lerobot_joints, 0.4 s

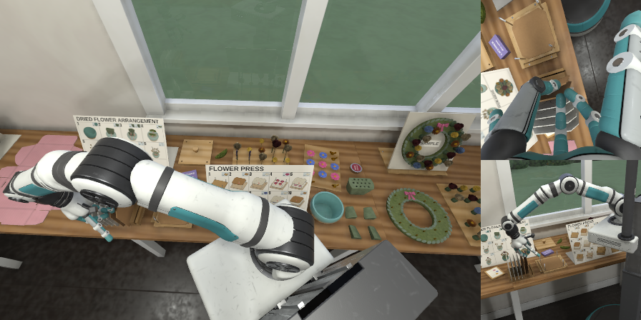R joints -47 57 66 -9 75 -22, 498 416 207, -10 -33 -94, 27 90 -35, 12, tips 0 -14 147, 112 -36 130, 8 11 146, -8 11 146, -113 -37 129. Torso joints 807. Base. Camera 4 152 942, 49 -30 -82, -52 -86 0
{"j1.pos": -47.1, "j2.pos": 57.1, "j3.pos": 66.0, "j4.pos": -9.2, "j5.pos": 75.2, "j6.pos": -22.4, "grip.pos": 8, "thumb_x.pos": 0.0, "thumb_y.pos": -14.3, "thumb_z.pos": 146.9, "index_x.pos": 111.7, "index_y.pos": -36.1, "index_z.pos": 130.3, "middle_x.pos": 8.3, "middle_y.pos": 11.1, "middle_z.pos": 146.4, "ring_x.pos": -8.3, "ring_y.pos": 11.3, "ring_z.pos": 146.3, "little_x.pos": -112.6, "little_y.pos": -36.8, "little_z.pos": 129.0, "t1.pos": 806.9, "forward.pos": 0.0, "left.pos": 0.0, "turn_left.pos": 0.0}

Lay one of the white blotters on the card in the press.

{"j1.pos": -41.2, "j2.pos": 66.5, "j3.pos": 46.4, "j4.pos": -1.5, "j5.pos": 71.5, "j6.pos": -19.4, "grip.pos": 8, "thumb_x.pos": 0.0, "thumb_y.pos": -14.3, "thumb_z.pos": 146.9, "index_x.pos": 113.2, "index_y.pos": -36.6, "index_z.pos": 128.8, "middle_x.pos": 9.1, "middle_y.pos": 11.5, "middle_z.pos": 147.0, "ring_x.pos": -8.3, "ring_y.pos": 11.4, "ring_z.pos": 146.3, "little_x.pos": -112.4, "little_y.pos": -36.8, "little_z.pos": 129.2, "t1.pos": 806.9, "forward.pos": 0.1, "left.pos": -0.1, "turn_left.pos": 0.0}
